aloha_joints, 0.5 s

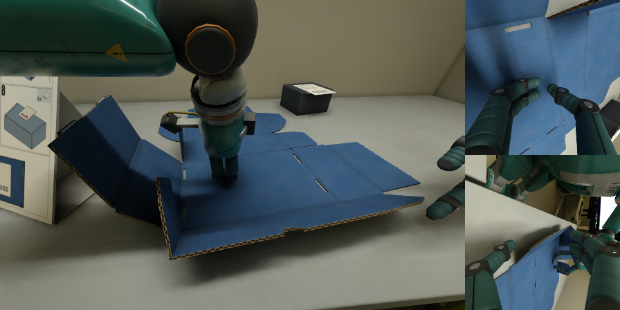R joints 86 91 -118 101 -10 63 48, 305 -283 892, -22 84 -50, -12 48 87, 87, tips 0 -53 145, 12 51 147, -12 51 147. L joints 76 27 -75 103 -139 83 80, 466 -40 840, 46 -11 -88, 86 -20 47, 9, tips 0 16 145, 12 -10 145, -12 -10 145. Torso joints 473. Base. Head -7 35. Camera 194 -11 1043, 82 -11 -57, -13 -99 0
[1.335, 0.464, -1.301, 1.797, -2.420, 1.446, 1.389, 0.07, 0.000, 0.016, 0.145, 0.012, -0.010, 0.145, -0.012, -0.010, 0.145, 1.500, 1.582, -2.064, 1.771, -0.173, 1.096, 0.838, 0.69, 0.000, -0.053, 0.145, 0.012, 0.051, 0.147, -0.012, 0.051, 0.147, 0.473, 0.000, 0.000, 0.000, -0.131, 0.607]

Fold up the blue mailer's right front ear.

[1.329, 0.462, -1.309, 1.785, -2.428, 1.436, 1.388, 0.23, 0.000, 0.016, 0.146, 0.012, -0.030, 0.151, -0.012, -0.030, 0.151, 1.498, 1.554, -2.049, 1.825, -0.170, 1.019, 0.860, 0.69, 0.000, -0.053, 0.145, 0.012, 0.051, 0.147, -0.012, 0.052, 0.147, 0.473, 0.000, 0.000, 0.001, -0.131, 0.607]
